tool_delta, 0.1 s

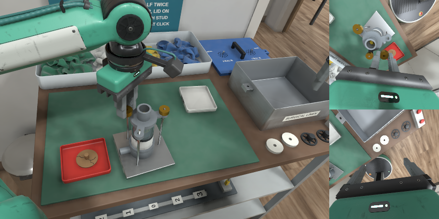R 471 331 437, 0 100 0, 99 0 -13, 110. L -39 378 360, 0 100 0, -53 0 -85, 23. Base. Camera 591, 8 72 69, 99 -12 0

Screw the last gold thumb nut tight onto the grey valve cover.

R500500500500500500500 L531504506500501485477 B500500500
